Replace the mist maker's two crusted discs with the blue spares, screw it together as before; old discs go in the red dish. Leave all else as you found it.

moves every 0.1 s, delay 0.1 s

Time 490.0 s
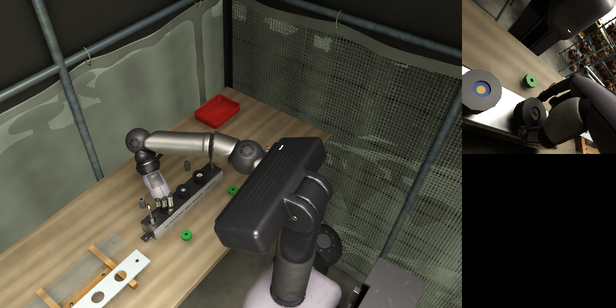C546 R451729427500600500549500413024t512514604i513564605m505538552r492537547e509687431

R500499499501533500500t499498500i500503500
R501499499501553500500t500497500i500503500
R501499499500565500500t501493500i500506500m500499502r500500502e556495524
R501498499499570501500m500499505r500499504
R500499498499571501500t501496500i500503500m500498506r500499506
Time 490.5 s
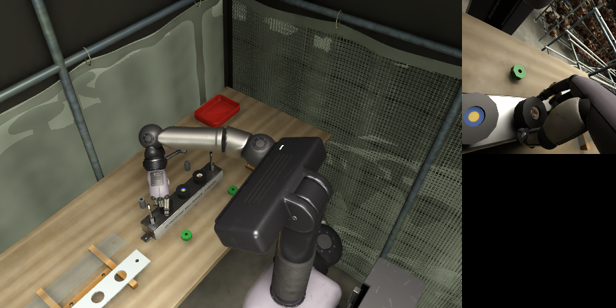C546 R451730427500600501503501400031t511510604i513569606m505538553r492535547e519685436

R500498498500571501500m500499506r500498505
R500498497499571501500i499500500m500500505r500499505e554482502
R500498498499570501500
R499498497499567502500
R499498497499564502500m500500501
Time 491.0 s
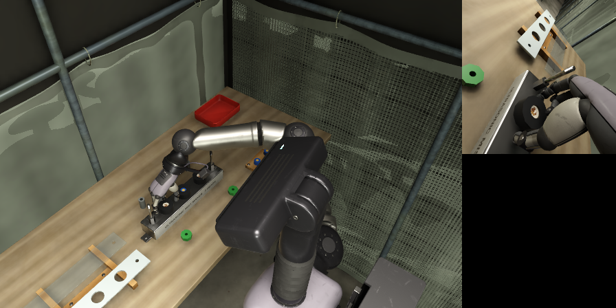C546 R452730427501600502417502444036t512506604i513572606m505536561r492533555e542679439

R499498497499561502500m500500501
R500499498499560501500
R500499499499560501500
R501498501500561501500
R500498501500564501500
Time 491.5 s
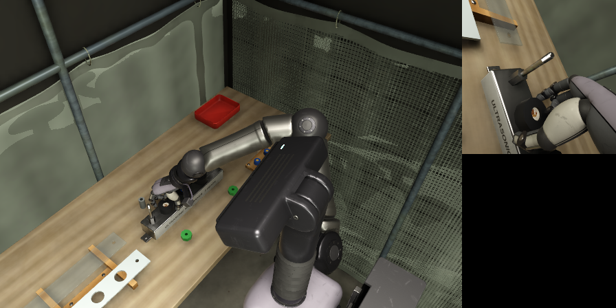C546 R451730426501600500404501527036t512506604i512572606m505536562r492534555e542655423

R500498501501567501500e452471433
R499499501501570501500
R499499500501571501500e449499455
R499499499501571501500
R500500498501571500500e451516475
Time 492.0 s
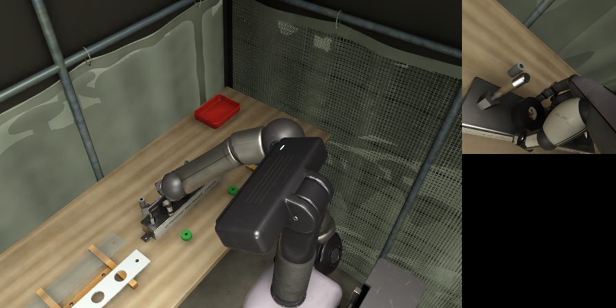C546 R452729427500600499466501594036t512506604i512572606m505536562r492534555e522643398

R500500497501560500500
R500500497500539500500
hold
R501499498500506500500
hold
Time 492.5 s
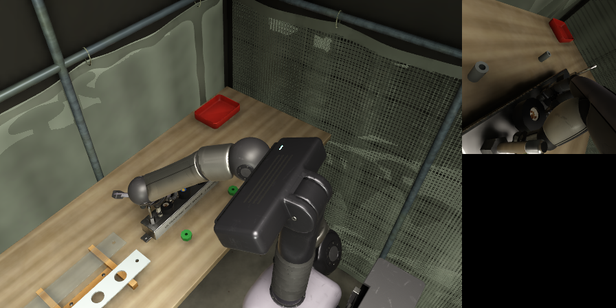C546 R451729427500600500538500592036t512506604i512572606m505536562r492534555e508648391

R500500499
Rt500503500i500498500
R500500500500499500500t500512500i500490500
R500499500500495500500
R500499500500478500500t500511500i500489500
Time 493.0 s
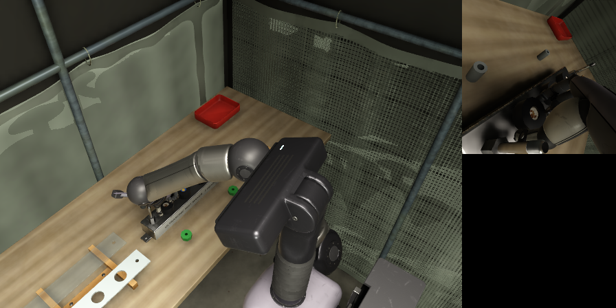C546 R451729427500600500539500592027t512512605i512567606m505536562r492534555e507648391

R500499500500457500500t501500500i500497500e529485510
R501499500500440500500t501508499i502489498m500500498r500500499
R501499499500432500500t501516497i503483496m500500497r500500497e548486527
R501499498500429500500t500521495i503481495
R500499498500429500500t500523495i502480495m500500497e553504548
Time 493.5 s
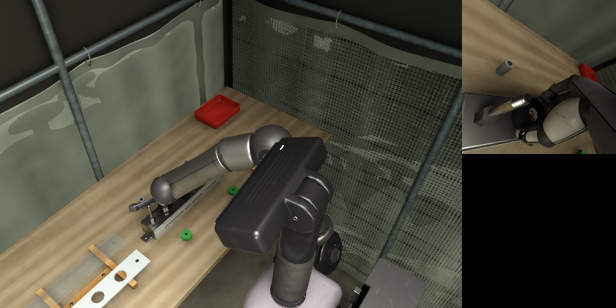C546 R451729427500600500473500596024t514513605i513563605m505536560r492534553e518643395

R500499498500432500500m500500497r500500498
R500499498500435501500r500500498
R500499498500438501500i503478494m500500497r500500498e547549574
R500499499500440501500
R501499500500442501500t501520495m500500498r500500498
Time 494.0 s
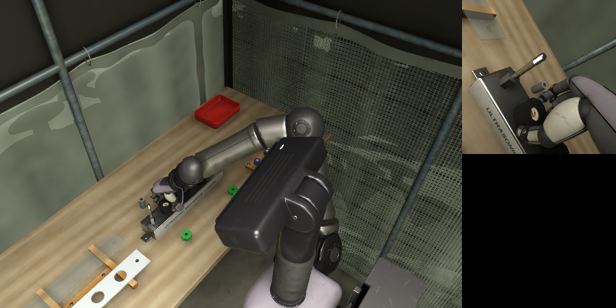C546 R451729426501600500406501534023t512515605i512564605m505537556r492534550e539650417

R501499501500441500500m500500498
R501499500500440500500
R501499500500436500500m500501498r500501499
R501499500500432501500
R501499500499429501500
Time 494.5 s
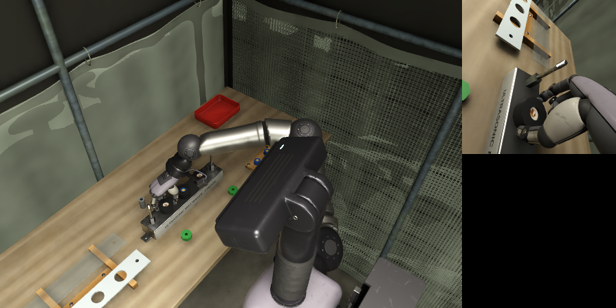C546 R451729427501600501412502452023t513515604i513564605m505537553r492534548e544675437

R500499499499428501500r500501499e448524500
R500499499499428501500
R500499499500428500500
R500499499500428500500
R500499499500430500500
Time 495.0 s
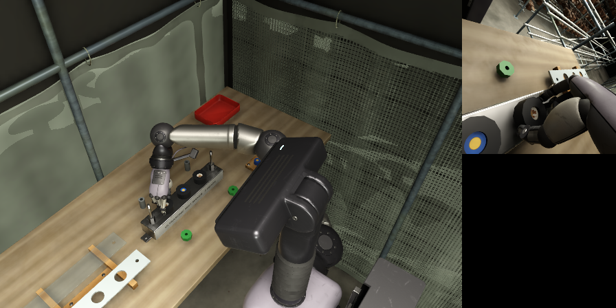C546 R451729427500600500493500400023t513515604i513565605m505538553r492535547e525685438

R500498499500447500500
R501498499500468499500
hold
R501499499
hold
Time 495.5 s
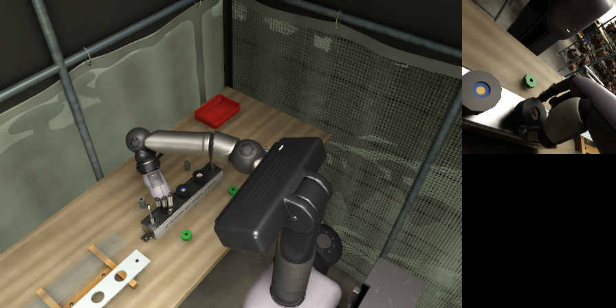C546 R451729427500600499549499413023t512515604i513564605m505538553r492535547e509686431

hold
R500499499501501500500t501512498i501486498r500501500
R500499499501506500500t500502500i500498500r500501500
R500499499501525501500t500499500i500501500r500499500e519500512
R501499499500546501500t500498500i500502500r500499500
R501499499500562501500t500497500i500503500
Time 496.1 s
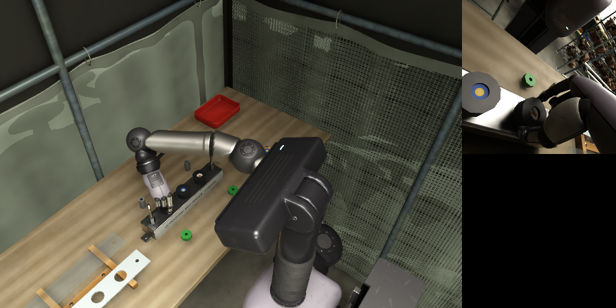C546 R451729427500600501542500409026t512514604i513566606m505538553r492536547e510686431

R501498499499568500500t501493500i500506500m500500501r500500501
R500498499499571500500t501493500i500506500m500499505r500499504e561491517
R500498498499571501500t501495500i500504500m500500505r500499505
R500499498499572501500t500498500i500501500m500500505r500499505
R500498498499571501500i500499500m500500505r500500504
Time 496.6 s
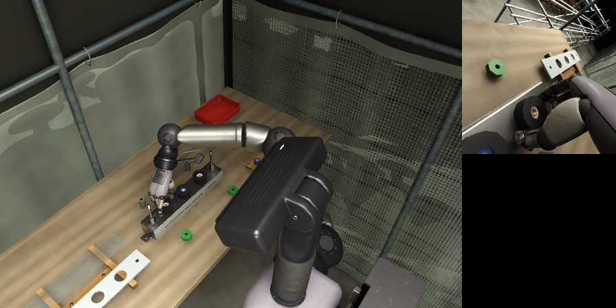C546 R451729427501600501453502412036t513507604i513573606m505537557r492534551e533683439

R499498497499568501500r500500503e536469490
R499498497499565502500m500500503
R499499497499562502500e506441465
R499499497500561502500m500500501e489429448
R500498499500561501500
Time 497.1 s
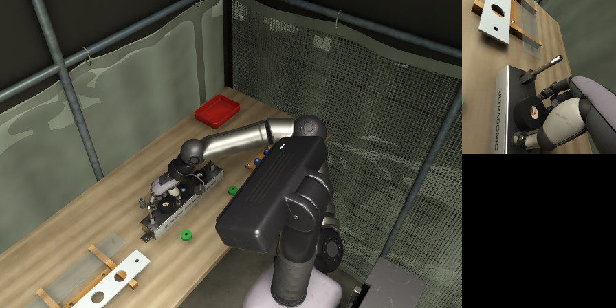C546 R451729427501600501401501488036t512506604i513572606m505537562r492534555e546668434

R501498500500563501500
R501498502500565501500
R500498502500568501500e450467423
R499498501501570501500
R499499500501571501500e449498450
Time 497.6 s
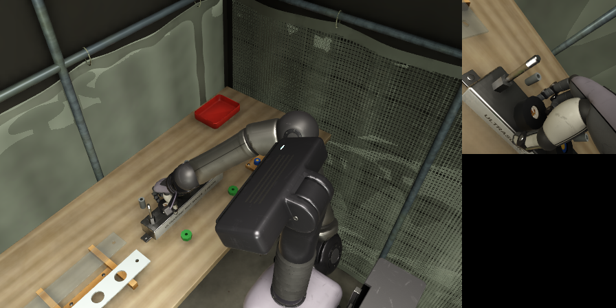C546 R452729427501600499428501570036t512506604i513572606m505537562r492534555e530643404

R499499499501572501500
R500500498501571501500e451516474
R500500497501566500500
R500500497500546500500
hold
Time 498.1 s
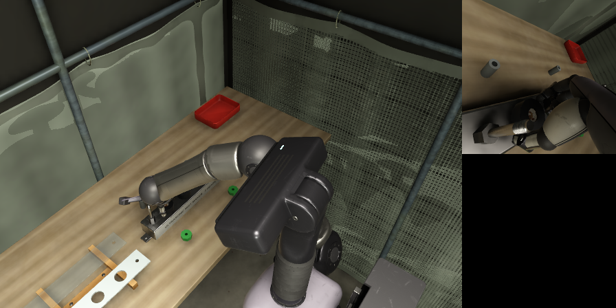C546 R452729427500600500521500598036t512506604i513572606m505537562r492534555e510646388

R500499498500509500500
R501499499
hold
Rt500501500i500501500
R500500500500499500500t500509500i500493500
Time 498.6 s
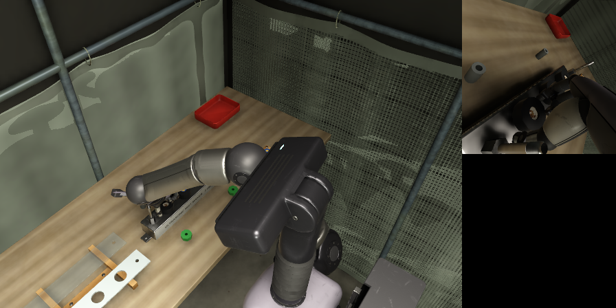C546 R451729426500600500541500591036t512506604i513572606m505537562r492534555e506648387

R500500500500498500500t500512500i500490500
R500499500500484500500t500511500i500490500
R500499500500462500500t500503500i500488499e525486507
R501499500500443500500t500504499i500494499
R501499499500433500500t501512498i502488498m500500497r500500498e547483523
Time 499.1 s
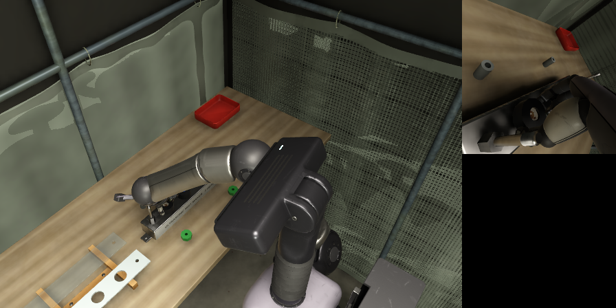C546 R451729427500600500519500598026t513512605i512564606m505537562r492534555e509646388

R501499498500430500500t501522496i503483496
R500499498500429500500t500522496i502483496r500500497
R500499498500430500500t500523495i502480495m500500497e552508557
R500499498500433500500r500500498
R500499498500436501500i503478494m500500497r500500498e551542581
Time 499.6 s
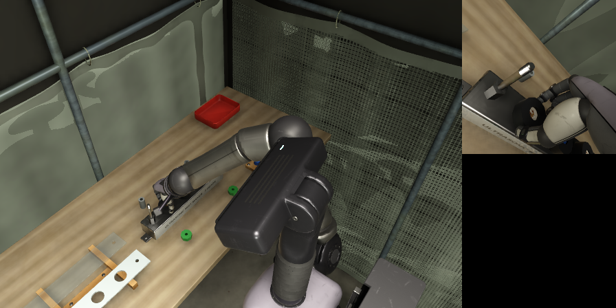C546 R451729427501600500428501570024t513514604i512564605m505537558r492534552e528642401

R500499499500438501500m500500497r500500498e547562583
R501499500500440501500
R501499501500440501500m500500498r500500498
R501499501500439501500
R501499501500436501500m500501498r500501498
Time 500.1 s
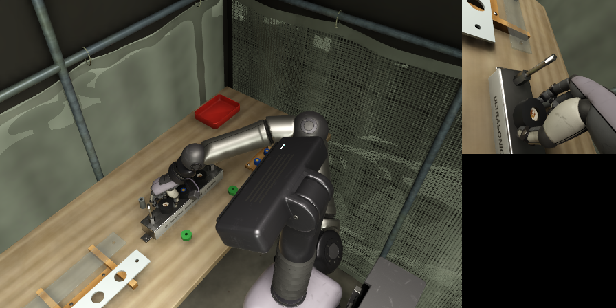C546 R451729426501600500400501491024t511514604i512564605m505537555r492534549e545665431

R501499500500432501500
R501499500500429501500
R500499499500428501500
R500499499499427501500t501520496r500501499e442518494
R500499499500427501500
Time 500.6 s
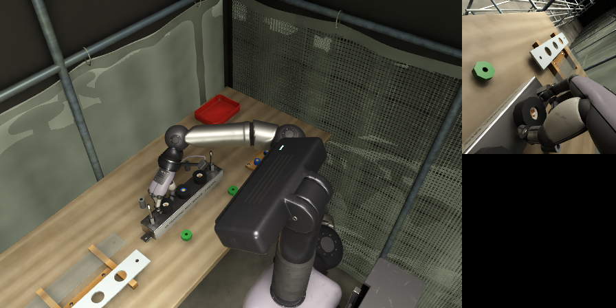C546 R451729427501600501450501413024t512515604i512565605m505538553r492535548e535681439

R500499499500427500500
R500499499500428500500
R500499499500442499500
R500499499500465499500
R501499499500484499500
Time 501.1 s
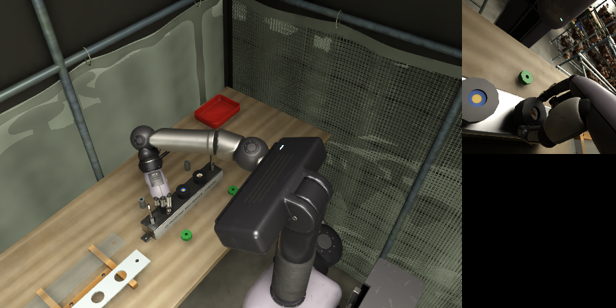C546 R451729427500600500542500409024t512515605i512565605m505538553r492536547e512686432

hold
hold
hold
R500499499500501500500t502514497i502484497
R500499499500506500500t500504500i500495500
R500499499500525501500t500499500i500501500e519501512
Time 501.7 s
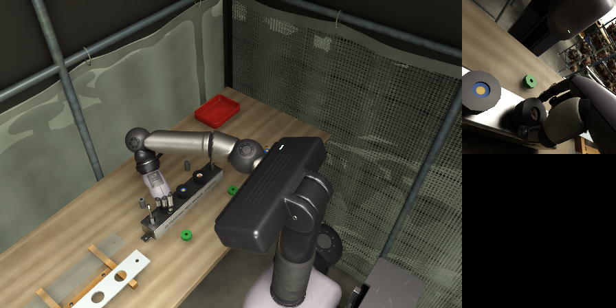C546 R451729427500600500549500413024t512515605i512565605m505538553r492536547e508686430

R501499499501546501500t500498500i500502500
R501499500500562500500t501497500i500503500
R501498499500569500500t501495500i500504500
R500499499499572500500t501493500i500506500m500499504r500499504e562492518
R500499498499572501500t500495500i500505500m500498506r500498505
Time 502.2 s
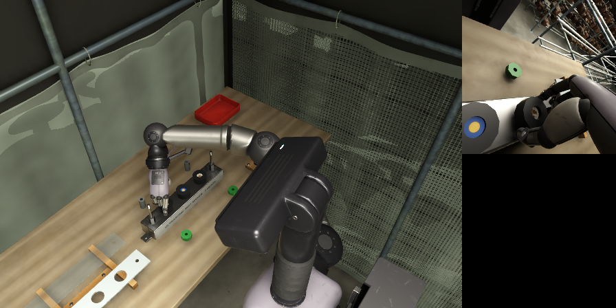C546 R452729427500600501491501400030t512511605i512569606m505538553r492536547e523684437

R500499498499572501500t500497500i500502500m500499506r500498507
R500498497499572501500i500499500m500500505
R499498497499569502500m500501504r500500503
R499498497499566502500m500500503
R499498497499563502500r500500501
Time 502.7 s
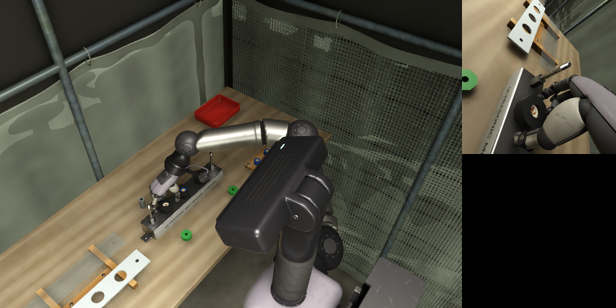C546 R452729427502600501410502456036t512506605i512572606m505537561r492534554e544676438

R499498497499562501500
R500498499500562501500e470426425
R501498501500563501500
R501498502501565501500
R500498502501568502500e448471419
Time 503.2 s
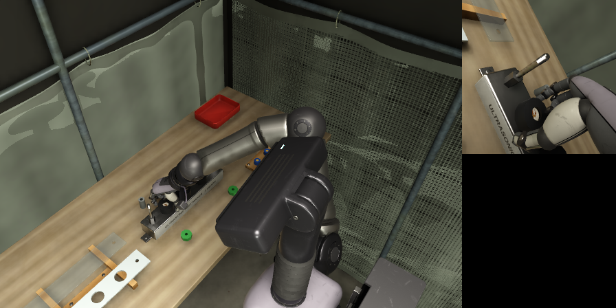C546 R451729426502600500409502541036t512506605i512572606m505536562r492534555e538648415

R499498501501571501500
R499499500501572501500
R499500499501572501500e450512463
R500500497501572501500
R500500497500567500500e457523491
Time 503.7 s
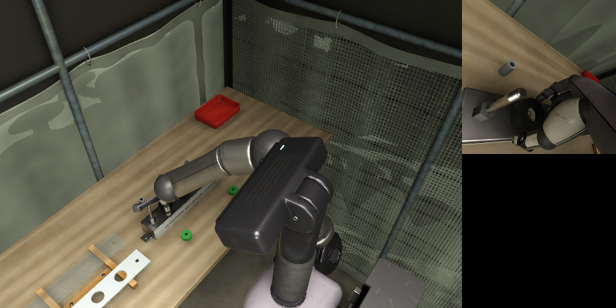C546 R452729427500600500484500599036t512506605i512572606m505536562r492534555e516642388

R500500497500547500500
hold
hold
hold
hold
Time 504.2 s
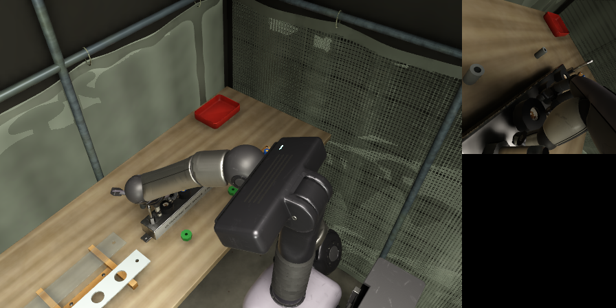C546 R451729427500600500544500590036t512506605i512572606m505536562r492534555e505649386

hold
hold
hold
R500499500
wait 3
Rt500504500i500496500
R501499499500495500500t500511500i500489500
R501499500500476500500i500489500e516490504
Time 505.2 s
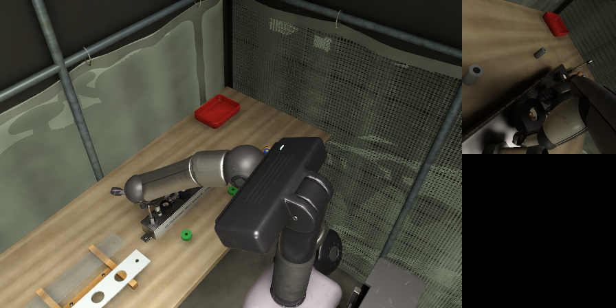C546 R451729427500600500544500590033t512508605i512570606m505536562r492534555e505649386

R501499500500454500500t500510500i500488500
R501499500500438500500t501503499i501496499e541480515
R501499499500431500500t500511498i501490498m500500498r500500498
R501500498500429500500t500520496i503484496m500500497e550489534
R501500498500429500500t499521496i502483496r500500497
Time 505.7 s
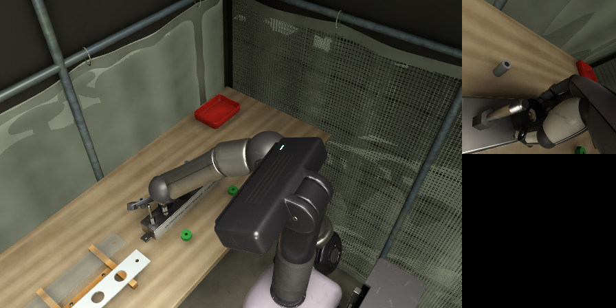C546 R451729427500600500477500597026t514511605i512562605m505536561r492534554e516643390

R501499498500430500500t499523495i503480495m500500497
R501499498500432500500m500500497r500500498
R500500498500435500500i502478494r500500498e553548588
R501500499500437501500t500520496m500500497r500500498
R501499501500439501500
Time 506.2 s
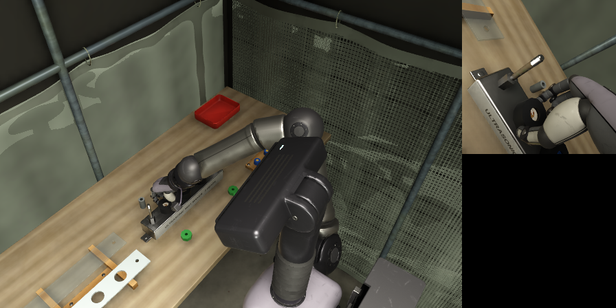C546 R451729426501600500407501536024t512514604i512563606m505536557r492534551e537648414

R502499502500439501500m500500497r500500498
R502499502500438501500
R501500501499434500500
R501500501499431500500t500520495m500501499r500501499
R501500501499429500500e457532508
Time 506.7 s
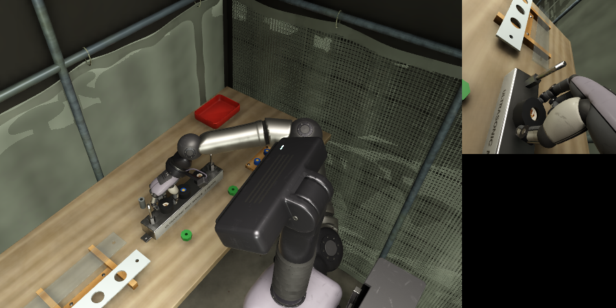C546 R451729427501600501413502451023t514514605i512564605m505536554r492534549e544675437

R500500500499428501500
R500500500499428501500t499518496m500501499r500501499
R500500500499428500500
R500500500499428499500
R500499499500433499500
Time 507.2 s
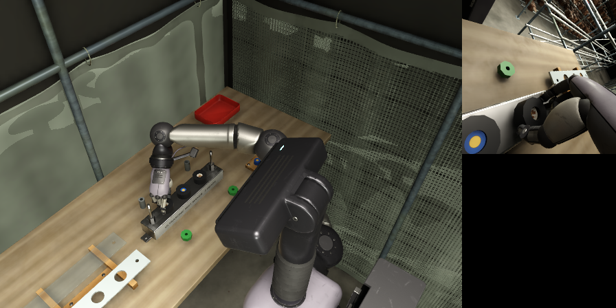C546 R452729427499600501495501400024t512515604i512565605m505538552r492535547e525684437

R499498499500452499500
R500497499
R500497499
hold
hold
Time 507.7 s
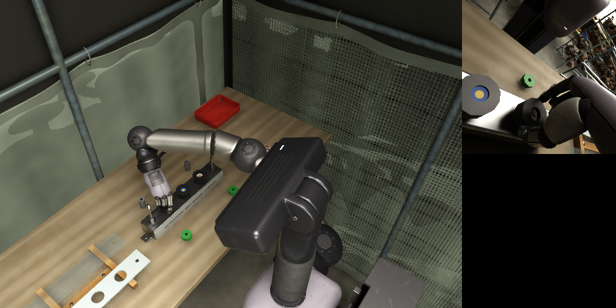C546 R452728427500600500545500411024t512515604i512564605m505538552r492535547e510686431

hold
hold
hold
hold
R500499498t500520496r499501499
hold
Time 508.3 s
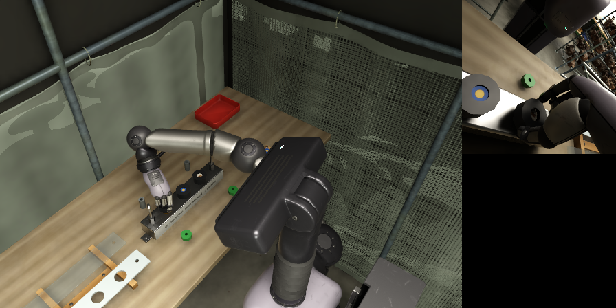C546 R451728427500600500545500411025t512514604i512563605m505538552r492535547e509685431

hold
R500499498
hold
hold
R500488499500501500500
